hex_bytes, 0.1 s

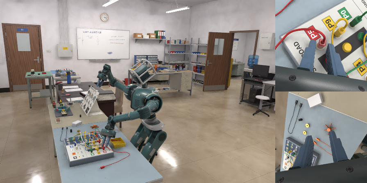R -392 445 2081, -39 90 -19, 49 38 79, 30. L -233 771 1428, -22 76 -61, -94 0 33, 21. Base. Camera 846, 1 23 97, 100 -2 0

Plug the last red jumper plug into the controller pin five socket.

800800800800800800BAB8937E773E7DB7D776FBAC800800800
